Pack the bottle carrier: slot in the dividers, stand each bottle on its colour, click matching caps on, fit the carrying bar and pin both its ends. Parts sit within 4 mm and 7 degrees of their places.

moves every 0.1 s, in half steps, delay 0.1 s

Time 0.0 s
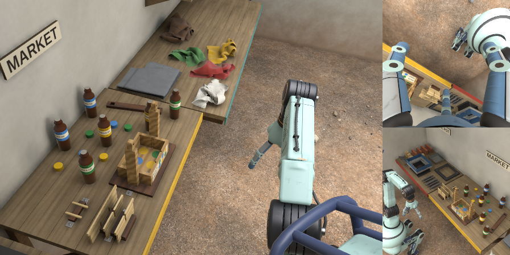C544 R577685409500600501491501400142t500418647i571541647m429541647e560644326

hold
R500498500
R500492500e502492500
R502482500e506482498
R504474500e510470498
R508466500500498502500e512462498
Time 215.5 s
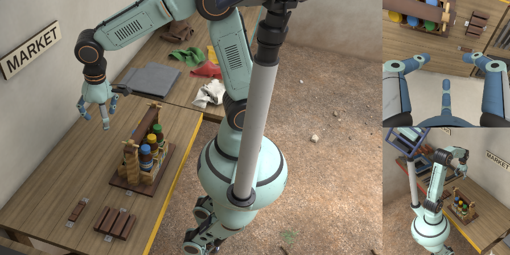C544 R439674434500600500445500417070t500457645i537522645m463522646e517575441

hold
R500500500
hold
hold
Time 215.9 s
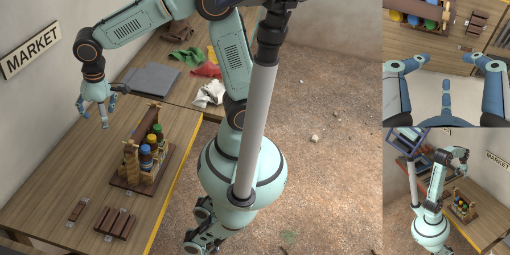C544 R439674434500600500445500417070t500457645i537522645m463522646e517575441

hold
hold
hold
hold
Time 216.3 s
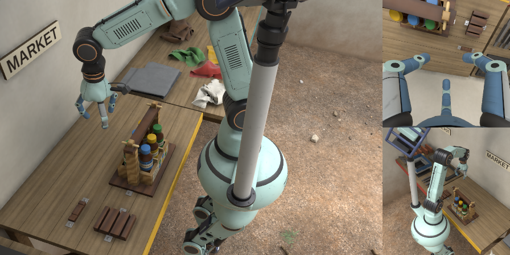C544 R439674434500600500445500417070t500457645i537522645m463522646e517575441

done
